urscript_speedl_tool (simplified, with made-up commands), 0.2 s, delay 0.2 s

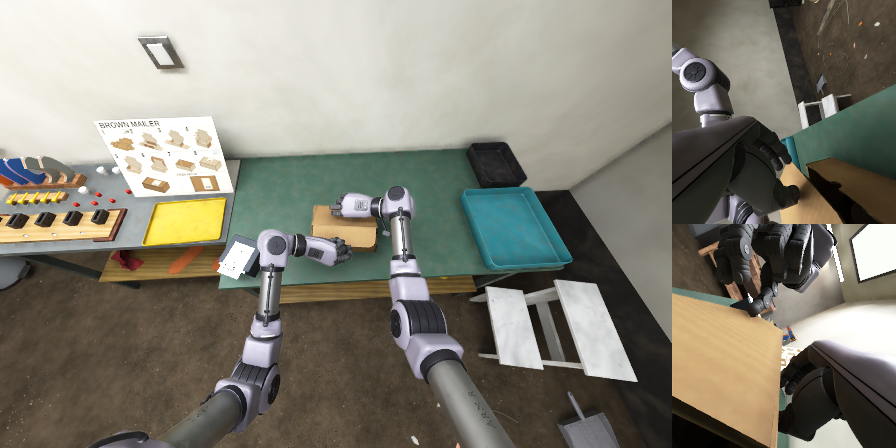R 15 677 412, -44 77 47, -90 -40 -17, 28, tips 15 25 124, 22 68 125, 5 68 125, -11 40 66, -27 38 60. L 18 661 274, 61 53 60, -72 6 69, 28, tips 15 -26 125, 22 -68 125, 5 -68 125, -11 -40 66, -27 -37 59. Base. Head 8 62. Camera 803, 0 88 47, 100 0 0

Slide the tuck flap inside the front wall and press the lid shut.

right: speedl(in_tool([0.000, 0.004, 0.012, -0.01, -0.05, -0.05]), a=5)
right: rq_move(179)
right: set_thumb([0.000, 0.000, 0.000])
right: set_index([0.000, 0.000, 0.000])
right: set_middle([0.000, 0.000, 0.000])
right: set_ring([0.000, 0.000, 0.000])
right: set_little([0.000, 0.000, 0.000])
left: speedl(in_tool([0.033, 0.047, 0.079, -0.04, 0.00, -0.02]), a=5)
left: rq_move(177)
left: set_thumb([0.004, 0.005, -0.002])
left: set_index([0.000, 0.000, 0.000])
left: set_middle([0.000, 0.000, 0.000])
left: set_ring([0.000, 0.000, 0.000])
left: set_little([0.000, 0.000, 0.000])
set_base([0.000, 0.000, 0.00])
set_head([0.00, 0.00])
